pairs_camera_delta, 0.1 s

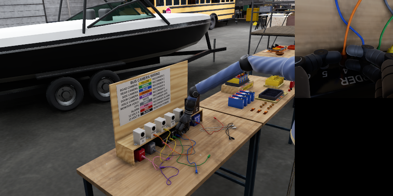R 270 287 1999, -24 93 26, -67 4 -74, 8, tips 0 -16 158, 15 14 159, -15 14 159. Base. Camera 1012, -5 -94 -35

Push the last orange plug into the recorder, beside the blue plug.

position x=-2 y=-2 z=-1 rotation rx=-0.1 ry=+0.2 rz=+0.1 grip=+17 thumb thumb_x=+0 thumb_y=-7 thumb_z=+1 index index_x=+0 index_y=+8 index_z=+1 middle middle_x=+0 middle_y=+10 middle_z=+2 | base forward=+0 left=+0 turn_left=+0.0
